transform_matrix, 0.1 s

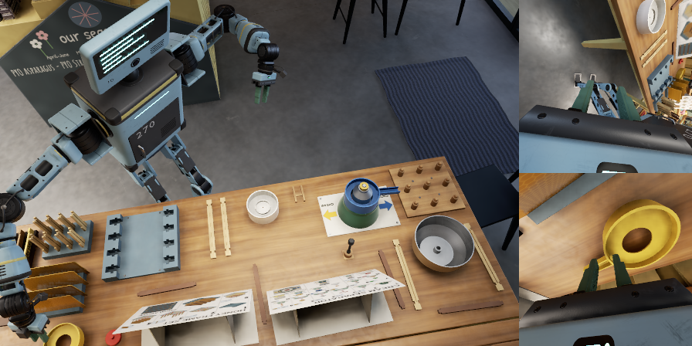R 295 -822 61, 16 -25 -95, 82 58 -1, 27. L 301 406 217, 17 -53 -83, -3 -84 54, 42. Base. Camera 1168 -471 1469, -41 38 -83, 76 64 -8
right matrix: -0.556 0.816 0.161 0.295 0.776 0.578 -0.251 -0.822 -0.298 -0.015 -0.954 0.061; gripper: 0.027
left matrix: 0.986 -0.031 0.166 0.301 0.064 -0.842 -0.535 0.406 0.156 0.538 -0.828 0.217; gripper: 0.042
base: 0.000 0.000 0.000

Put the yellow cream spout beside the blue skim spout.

right matrix: -0.555 0.816 0.161 0.295 0.777 0.578 -0.251 -0.823 -0.298 -0.014 -0.954 0.054
